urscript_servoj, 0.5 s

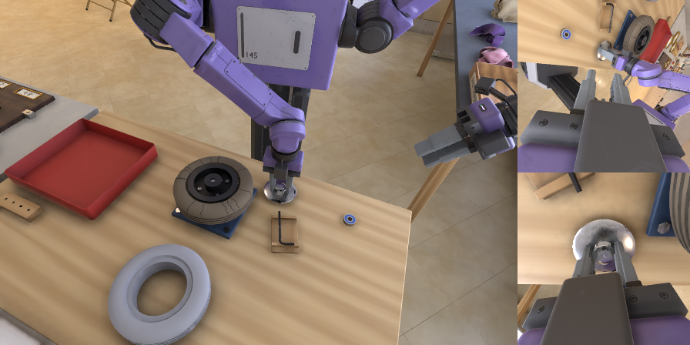R joints 110 -7 54 96 -52 -60 104, 379 81 25, 0 1 -100, 0 -100 -1, 32. L joints 170 35 -24 103 40 -85 -6, 431 357 257, 6 -70 -71, 6 -70 71, 25. Torso joints 712. Base. Camera 898 123 637, -67 -13 -73, -22 98 2
servoj([1.9279, -0.1156, 0.9419, 1.6711, -0.9143, -1.0557, 1.8230]) # right
rq_move(169) # right
servoj([2.9635, 0.6036, -0.4119, 1.7985, 0.6992, -1.4897, -0.0963]) # left
rq_move(188) # left
set_torso([0.712])
set_base([0.000, 0.000, 0.0000])

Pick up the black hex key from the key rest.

servoj([1.9257, -0.1187, 0.9410, 1.6648, -0.9033, -1.0644, 1.8188]) # right
rq_move(120) # right
set_base([0.000, 0.000, -0.0002])
